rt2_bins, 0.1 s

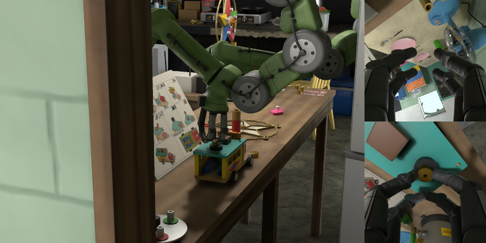R 379 94 137, 5 10 -99, -87 49 0, 17, tips 19 -16 146, 18 17 145, -18 5 142, -18 -5 142. L 574 340 322, 68 20 -71, 13 92 38, 25, tips 18 20 147, 18 -21 147, -18 -20 146, -18 20 147. Base. Camera -640 1465 677, 61 -74 -27, -77 -63 -1

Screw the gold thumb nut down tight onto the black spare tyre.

0 130 126 128 128 127 85 252 128 128 128 128 128 128 128 128 128 128 128 128 128 128 128 128 128 128 204 128 128 128 128 128 128 128 128 128 128 128 128 128 128 128
